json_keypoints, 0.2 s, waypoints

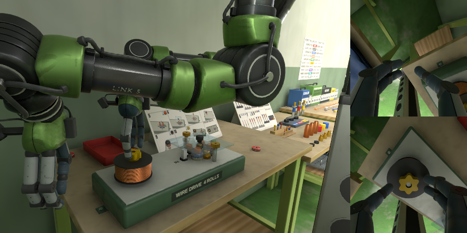R 343 259 145, 0 0 -100, 56 -83 0, 57, tips 0 -38 146, 12 37 147, -12 37 147. L 297 470 138, 0 0 -100, 69 -73 0, 22, tips 0 20 146, 12 -19 146, -12 -20 147. Base. Camera -65 609 360, 59 -77 -24, -79 -62 3
{"right": {"points": [343.0, 259.3, 265.3, 321.1, 291.0, 145.3, 364.2, 226.8, 145.4], "thumb": [0.0, -37.8, 145.8], "index": [11.5, 36.6, 146.5], "middle": [-11.5, 36.7, 146.5]}, "left": {"points": [296.7, 471.0, 257.6, 311.1, 455.1, 137.7, 282.1, 485.8, 137.5], "thumb": [0.0, 20.0, 145.6], "index": [11.5, -19.1, 146.3], "middle": [-11.5, -19.6, 146.9]}, "base": [0.0, 0.0, 0.000]}

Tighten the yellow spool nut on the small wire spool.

{"right": {"points": [357.3, 223.1, 285.6, 338.8, 257.5, 165.6, 377.0, 189.7, 165.5], "thumb": [0.0, -37.7, 145.9], "index": [11.5, 37.5, 146.5], "middle": [-11.5, 37.5, 146.6]}, "left": {"points": [296.5, 470.8, 257.8, 310.8, 455.0, 137.9, 282.1, 485.3, 137.7], "thumb": [0.0, 19.9, 145.6], "index": [11.5, -18.8, 146.7], "middle": [-11.5, -19.5, 146.9]}, "base": [-0.1, -0.1, 0.000]}
